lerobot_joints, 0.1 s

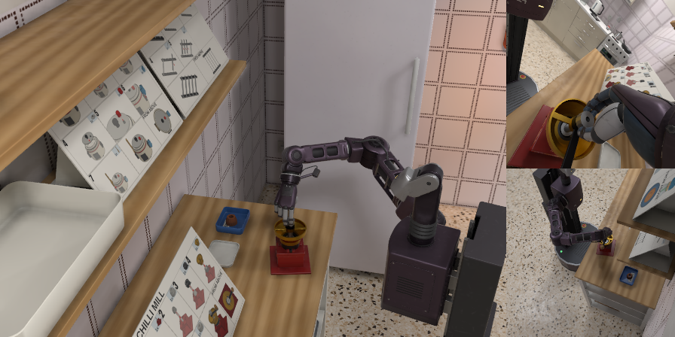R joints 109 47 -102 90 136 -74 -64, 471 -121 171, 1 1 -100, -21 98 1, 23, tips 12 20 105, 20 56 106, 6 55 106, -8 34 56, -18 33 50. Torso joints 599. Base. Camera -122 1212 1281, 40 -75 -53, -89 -46 -3
{"j1.pos": 109.5, "j2.pos": 46.8, "j3.pos": -101.8, "j4.pos": 90.4, "j5.pos": 135.9, "j6.pos": -73.9, "j7.pos": -63.8, "grip.pos": 28, "thumb_x.pos": 12.4, "thumb_y.pos": 20.0, "thumb_z.pos": 104.8, "index_x.pos": 20.4, "index_y.pos": 56.0, "index_z.pos": 105.7, "middle_x.pos": 5.5, "middle_y.pos": 55.2, "middle_z.pos": 105.7, "ring_x.pos": -8.0, "ring_y.pos": 33.7, "ring_z.pos": 55.7, "little_x.pos": -17.9, "little_y.pos": 33.1, "little_z.pos": 49.9, "t1.pos": 598.5, "forward.pos": 0.0, "left.pos": 0.0, "turn_left.pos": 0.0}

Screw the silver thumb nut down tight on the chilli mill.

{"j1.pos": 109.5, "j2.pos": 46.8, "j3.pos": -101.8, "j4.pos": 90.4, "j5.pos": 135.9, "j6.pos": -73.9, "j7.pos": -63.8, "grip.pos": 8, "thumb_x.pos": 14.4, "thumb_y.pos": 35.8, "thumb_z.pos": 100.8, "index_x.pos": 19.4, "index_y.pos": 49.0, "index_z.pos": 103.7, "middle_x.pos": 4.5, "middle_y.pos": 49.1, "middle_z.pos": 102.7, "ring_x.pos": -8.0, "ring_y.pos": 33.7, "ring_z.pos": 52.7, "little_x.pos": -17.9, "little_y.pos": 33.1, "little_z.pos": 47.9, "t1.pos": 598.5, "forward.pos": 0.0, "left.pos": 0.1, "turn_left.pos": 0.0}
